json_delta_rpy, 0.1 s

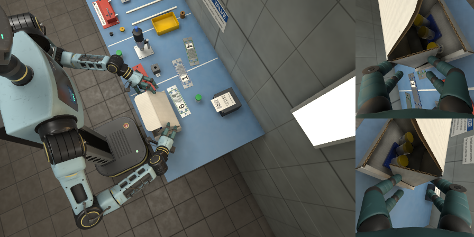R 404 -243 136, 50 64 -59, 57 27 77, 51, tips 19 -33 131, 19 34 131, -19 33 131, -19 -33 131. L 408 -10 136, 48 -65 -59, -56 28 -78, 51, tips 19 33 131, 19 -34 131, -19 -33 131, -19 33 131. Base. Camera 342 -474 1180, 12 25 -96, 90 -43 0

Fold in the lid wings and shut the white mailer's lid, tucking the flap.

{"right": {"grip": 0.44}, "left": {"grip": 0.32}}
